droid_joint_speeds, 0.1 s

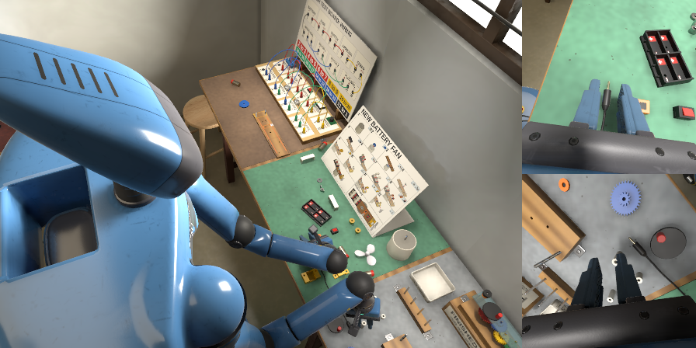R joints -5 9 102 -14 -102 -54, 518 -229 103, 17 -22 -96, -79 55 -26, 21. L joints -32 25 55 -42 -107 -60, 498 123 44, -1 76 -64, 100 1 0, 25. Torso joints 729. Base. Camera 82 -454 1339, 23 56 -80, 93 -37 0

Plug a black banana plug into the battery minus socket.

[0.00, 0.00, 0.00, 0.00, 0.00, 0.00, 0.77, 0.00, 0.09, -0.30, 0.04, 0.16, 0.14, 0.82, 0.000, 0.000, 0.000, 0.00]
